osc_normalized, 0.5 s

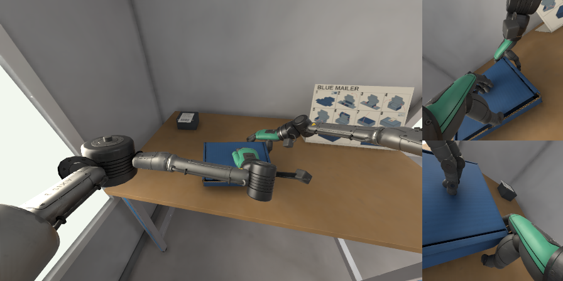R 646 -93 46, 7 16 -99, 44 88 17, 60, tips 15 9 124, 21 84 125, 4 84 125, -13 85 121, -27 86 109. L 485 -40 94, 32 4 -95, -94 -13 -33, 63, tips 15 -13 125, 21 -94 125, 4 -87 124, -13 -91 122, -28 -92 108. Base. Camera 130 17 481, 78 15 -60, 18 -98 -2

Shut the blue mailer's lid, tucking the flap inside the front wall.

[0.034, -0.016, 0.210, 0.000, 0.000, 0.000, -0.24, 0.000, 0.008, 0.006, 0.000, 0.000, 0.000, 0.000, 0.000, 0.000, 0.000, 0.000, 0.000, 0.000, 0.000, 0.000, 0.010, 0.000, 0.167, 0.000, 0.000, 0.000, -1.00, 0.007, -0.020, 0.001, 0.000, 0.020, 0.007, 0.001, -0.023, 0.005, 0.000, 0.000, 0.000, 0.000, 0.000, 0.000, 0.000, 0.000, 0.000]
